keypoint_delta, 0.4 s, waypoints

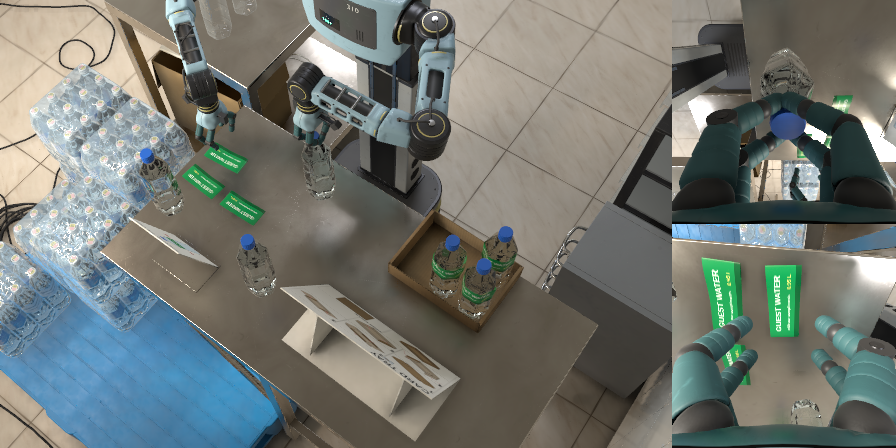R -416 1718 1206, 0 100 0, 54 0 84, 56, tips 19 -36 131, 19 36 132, -19 36 131, -19 -36 131. L -135 1579 1093, 1 100 0, -60 1 -80, 0, tips 21 4 126, 19 -6 129, -19 -3 128, -19 9 130. Base. Camera 1840, -4 88 47, 100 5 0

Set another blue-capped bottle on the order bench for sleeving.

R500500500498500497503500504t500500500i500500500m500500500r500500500 L501499501474501465526501533t498526506i500477502m500477503r500517501 B500500500
